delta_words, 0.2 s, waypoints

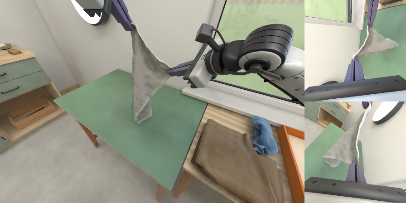R 78 193 393, -46 51 73, 54 -49 69, 3. L -76 45 418, 20 64 74, -17 77 -62, 3. Base. Head 0 41. Camera 531, 0 66 75, 100 0 0

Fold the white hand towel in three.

R right 10 up 10 near 7 tipaway 1 ccw 2 tipright 5 close 3 L left 4 down 6 near 10 tipnear 1 close 3 B500500500
